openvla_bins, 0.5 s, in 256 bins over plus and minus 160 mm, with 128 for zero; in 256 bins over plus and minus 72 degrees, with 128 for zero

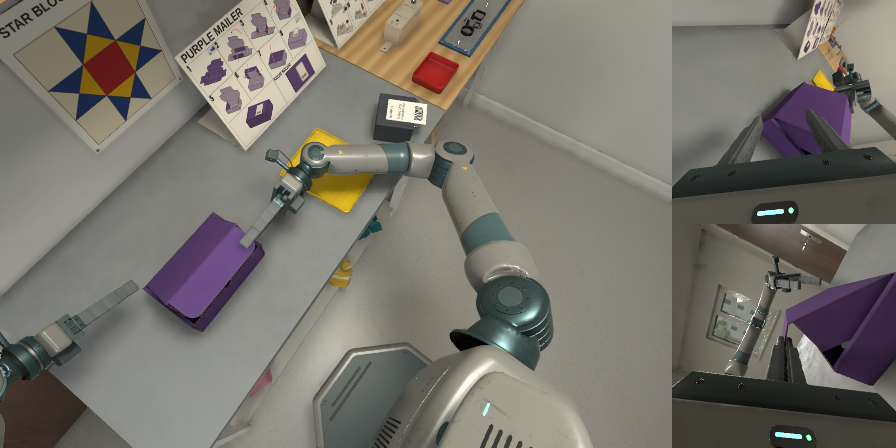R -196 40 802, -56 75 -35, -24 25 94, 2. L -453 148 774, 41 -44 80, 72 -39 -58, 80. Base. Camera 911, 1 -41 -91

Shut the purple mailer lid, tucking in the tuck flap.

121 129 143 157 90 145 0 174 77 171 129 130 129 160 128 128 128
